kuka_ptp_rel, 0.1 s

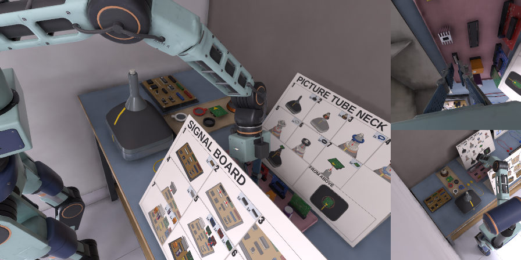R joints 40 71 27 70 -67 55 -78, 557 -371 47, -9 -42 -90, 99 3 -12, 14. Torso joints 423. Base. Camera 181 -629 624, 43 64 -64, 86 -51 6

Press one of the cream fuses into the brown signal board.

PTP_REL {A1 -0.12, A2 0.47, A3 -0.16, A4 -0.39, A5 -0.07, A6 -0.18, A7 0.03}
